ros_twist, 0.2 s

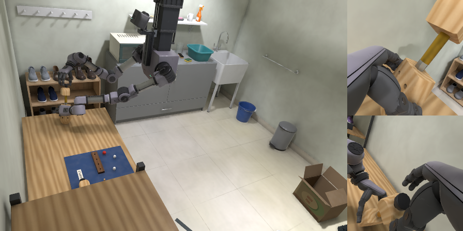R 663 -153 289, 13 40 -91, 69 62 37, 74, tips 14 2 124, 25 91 126, 5 91 125, -11 40 66, -27 38 60. L 690 -73 109, -13 -71 -69, -94 31 -15, 75, tips 16 -1 124, 25 -91 126, 5 -91 125, -15 -92 121, -34 -75 112. Base. Camera 877 1581 1200, -49 -69 -54, -86 47 18

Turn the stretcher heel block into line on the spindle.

right_twist: {linear: {x: 0.000, y: 0.001, z: 0.002}, angular: {x: 0.23, y: 0.66, z: -1.53}}
right_gripper: {position: 0.074}
right_thumb: {thumb_x: 0.000, thumb_y: 0.000, thumb_z: 0.000}
right_index: {index_x: 0.000, index_y: 0.000, index_z: 0.000}
right_middle: {middle_x: 0.000, middle_y: 0.000, middle_z: 0.000}
right_ring: {ring_x: 0.000, ring_y: 0.000, ring_z: 0.000}
right_little: {little_x: 0.000, little_y: 0.000, little_z: 0.000}
left_twist: {linear: {x: 0.000, y: 0.000, z: 0.000}, angular: {x: 0.00, y: 0.00, z: 0.00}}
left_gripper: {position: 0.061}
left_thumb: {thumb_x: 0.000, thumb_y: 0.000, thumb_z: 0.000}
left_index: {index_x: 0.000, index_y: 0.000, index_z: 0.000}
left_middle: {middle_x: 0.000, middle_y: 0.000, middle_z: 0.000}
left_ring: {ring_x: 0.000, ring_y: 0.000, ring_z: 0.000}
left_little: {little_x: 0.000, little_y: 0.000, little_z: 0.000}
cmd_vel: {linear: {x: 0.000, y: 0.000}, angular: {z: 0.00}}
